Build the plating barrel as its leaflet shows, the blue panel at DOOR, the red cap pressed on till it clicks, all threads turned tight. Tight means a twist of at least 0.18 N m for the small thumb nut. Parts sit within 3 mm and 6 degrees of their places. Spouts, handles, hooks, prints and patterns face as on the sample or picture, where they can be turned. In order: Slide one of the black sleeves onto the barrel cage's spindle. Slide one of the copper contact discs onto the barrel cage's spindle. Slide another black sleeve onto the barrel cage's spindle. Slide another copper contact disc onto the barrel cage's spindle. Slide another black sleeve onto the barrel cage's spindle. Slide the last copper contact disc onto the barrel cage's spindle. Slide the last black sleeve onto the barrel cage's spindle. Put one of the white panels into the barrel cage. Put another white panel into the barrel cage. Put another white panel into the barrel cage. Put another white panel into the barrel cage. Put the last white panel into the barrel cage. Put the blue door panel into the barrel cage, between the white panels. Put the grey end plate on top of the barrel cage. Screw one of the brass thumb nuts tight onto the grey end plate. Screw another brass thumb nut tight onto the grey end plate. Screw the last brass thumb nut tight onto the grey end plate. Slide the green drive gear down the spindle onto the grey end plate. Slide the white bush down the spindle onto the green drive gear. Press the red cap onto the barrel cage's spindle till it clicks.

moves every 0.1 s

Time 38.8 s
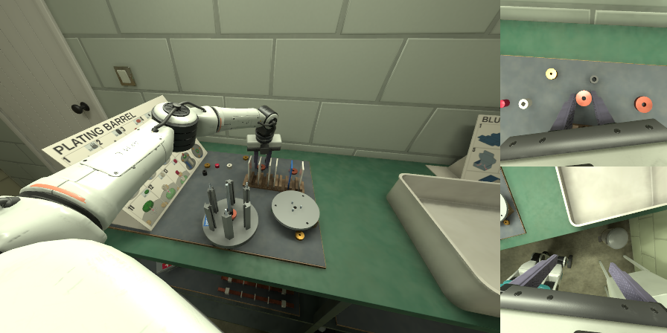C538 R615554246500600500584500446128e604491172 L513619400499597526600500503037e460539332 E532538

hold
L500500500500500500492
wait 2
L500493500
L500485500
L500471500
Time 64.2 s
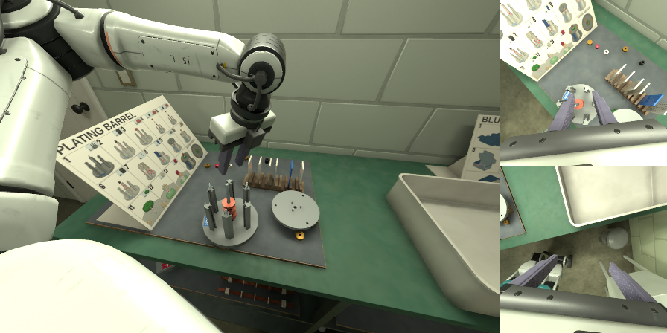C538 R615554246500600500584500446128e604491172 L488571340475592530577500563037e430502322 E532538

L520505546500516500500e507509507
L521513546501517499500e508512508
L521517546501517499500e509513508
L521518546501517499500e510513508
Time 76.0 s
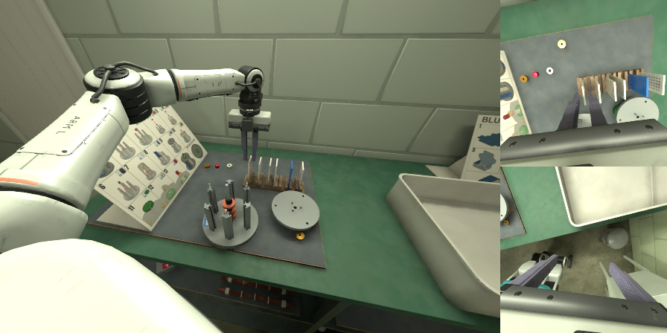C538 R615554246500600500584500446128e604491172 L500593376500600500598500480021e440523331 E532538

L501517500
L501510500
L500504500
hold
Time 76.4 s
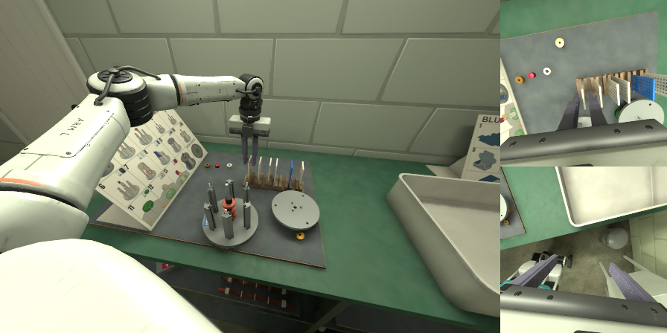C538 R615554246500600500584500446128e604491172 L500597377500600500598500480021e440525332 E532538

hold
L500500500500500500479
hold
hold
hold
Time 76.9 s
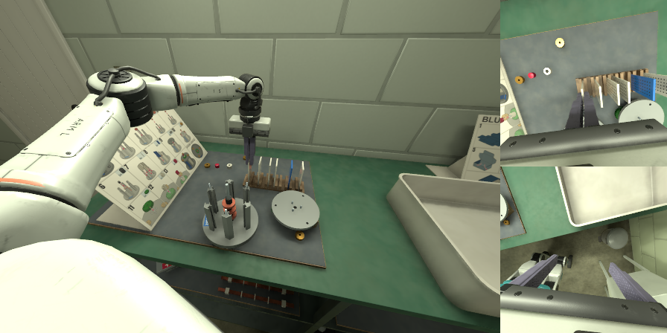C538 R615554246500600500584500446128e604491172 L500597376500600500598500480004e440525332 E532538

hold
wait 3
L500494500
L500487500
L500476500
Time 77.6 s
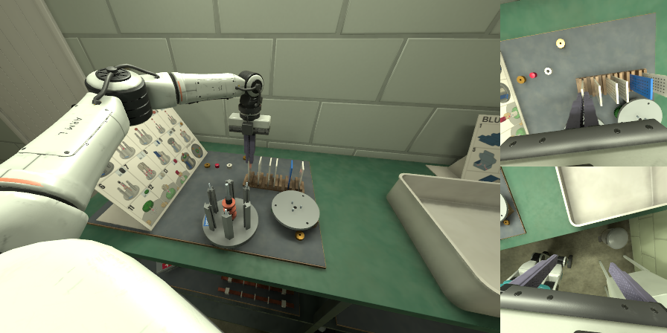C538 R615554246500600500584500446128e604491172 L500594377500600500598500480003e440524331 E532538

L500466499500499500500
L498461493500493500500
L496462485500486500500
L494471478499478500500
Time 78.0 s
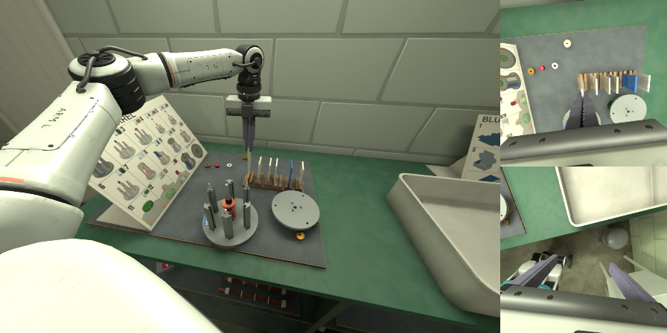C538 R615554246500600500584500446128e604491172 L500580374500600501599500487003e438517330 E532538

L493480473499472500500
L493485471499470500500e481487492
L493486470499470500500
L493485471499469500500
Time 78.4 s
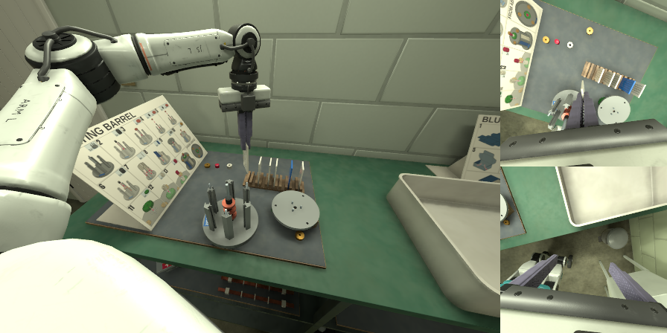C538 R615554246500600500584500446128e604491172 L496570361500600500594500534003e430512326 E532538

L492485471499469500500
L492486471499469500500
L493487471500470500500
L494492473499472500500e487492491
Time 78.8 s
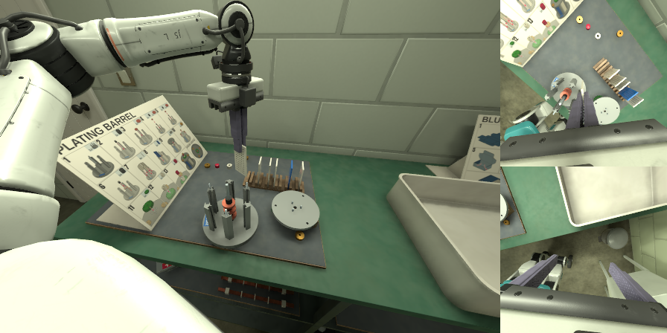C538 R615554246500600500584500446128e604491172 L493565350500600500572499569003e423509323 E532538

L494499477499475500500
L496506486499484500500
L499510494500493500500
L500508498
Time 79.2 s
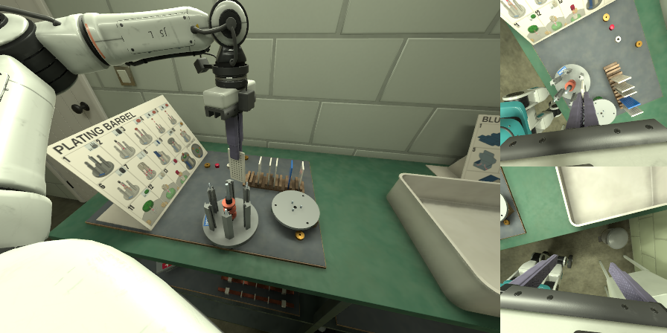C538 R615554246500600500584500446128e604491172 L491566341500600500548500588003e419508321 E532538

hold
hold
L500501500
L500503500
L499504500
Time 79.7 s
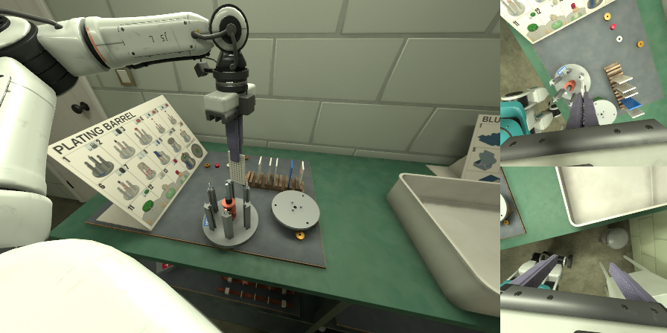C538 R615554246500600500584500446128e604491172 L491567341500600500547500588003e419508321 E532538

L499505500
L500506500
L501506500
L500505500
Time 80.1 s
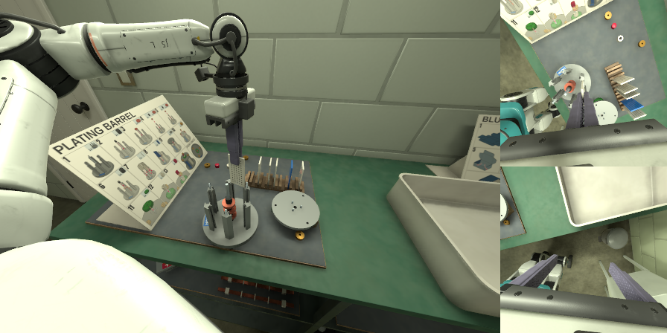C538 R615554246500600500584500446128e604491172 L491569341500600500547500588003e418509321 E532538

L500504500
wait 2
L500500500
hold
L500503500
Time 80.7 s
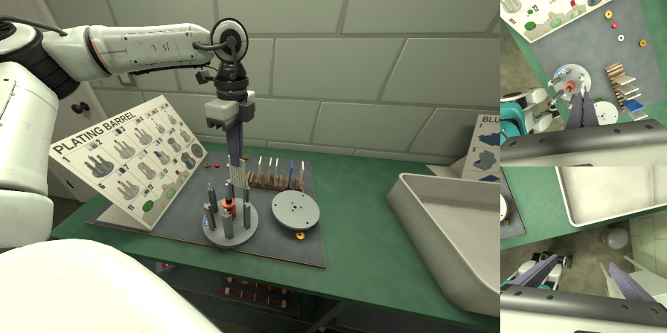C538 R615554246500600500584500446128e604491172 L491570341500600500547500588003e418510322 E532538

L500508500
L500515500
L500523500499500500500
L500529500
